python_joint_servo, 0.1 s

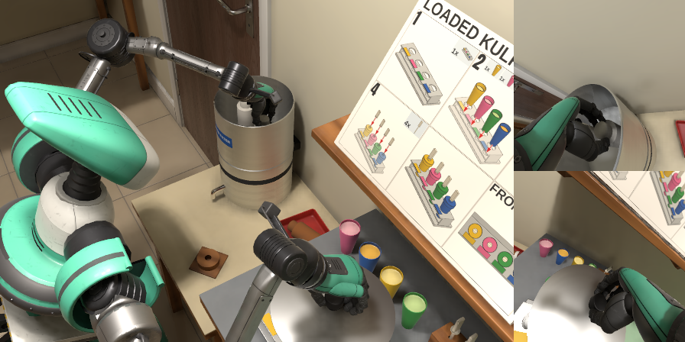R joints 141 90 -67 104 -92 105 -159, 456 -461 1024, 0 0 -100, 99 -16 0, 25, tips 15 26 124, 21 66 125, 4 67 125, -12 61 122, -28 63 109. L joints 152 32 -113 96 85 -86 90, 634 131 892, -2 0 -100, -86 -51 1, 24, tips 15 -27 124, 24 -66 125, 6 -64 125, -10 -40 64, -21 -39 59. Torso joints 61. Base. Camera 113 -866 1887, 31 61 -73, 88 -47 -2
right.servo_j([2.466, 1.569, -1.164, 1.824, -1.605, 1.827, -2.773])
right.gripper.move(0.025)
right.move_thumb(0.015, 0.026, 0.124)
right.move_index(0.021, 0.066, 0.125)
right.move_middle(0.004, 0.067, 0.125)
right.move_ring(-0.012, 0.061, 0.122)
right.move_little(-0.028, 0.063, 0.109)
left.servo_j([2.646, 0.553, -1.973, 1.680, 1.479, -1.498, 1.574])
left.gripper.move(0.024)
left.move_thumb(0.015, -0.027, 0.124)
left.move_index(0.024, -0.066, 0.125)
left.move_middle(0.006, -0.064, 0.125)
left.move_ring(-0.010, -0.040, 0.064)
left.move_little(-0.021, -0.039, 0.059)
torso.move(0.061)
base.move(0.000, 0.000, 0.000)

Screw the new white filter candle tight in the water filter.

right.servo_j([2.463, 1.571, -1.167, 1.825, -1.606, 1.824, -2.774])
right.gripper.move(0.010)
right.move_thumb(0.017, 0.048, 0.117)
right.move_index(0.020, 0.054, 0.122)
right.move_middle(0.004, 0.055, 0.120)
left.servo_j([2.603, 0.737, -1.916, 1.768, 1.483, -1.228, 1.055])
left.gripper.move(0.008)
left.move_thumb(0.018, -0.059, 0.112)
left.move_index(0.022, -0.050, 0.119)
left.move_middle(0.005, -0.050, 0.118)
left.move_ring(-0.010, -0.040, 0.062)
left.move_little(-0.020, -0.040, 0.056)
torso.move(0.062)
